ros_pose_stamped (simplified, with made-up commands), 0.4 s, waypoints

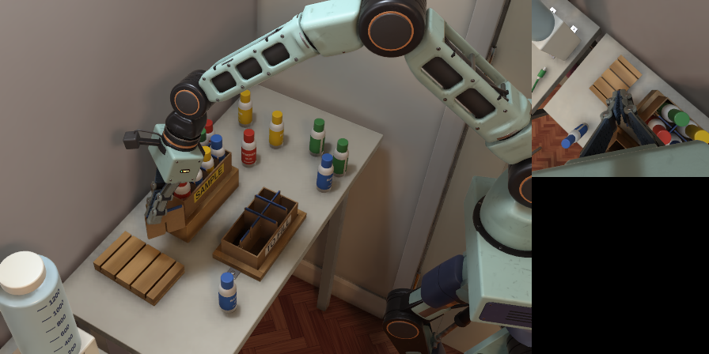R 681 25 140, 29 19 -94, 56 -83 1, 1. Camera 373 817 1153, 8 -67 -74, -99 -15 3
pose: {position: {x: 0.6815, y: 0.0248, z: 0.1403}, orientation: {x: -0.941, y: -0.288, z: -0.168, w: 0.048}}
gripper: {position: 0.0008}

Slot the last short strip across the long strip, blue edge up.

pose: {position: {x: 0.6117, y: -0.0004, z: 0.1518}, orientation: {x: -0.981, y: -0.083, z: -0.173, w: 0.015}}
gripper: {position: 0.0000}
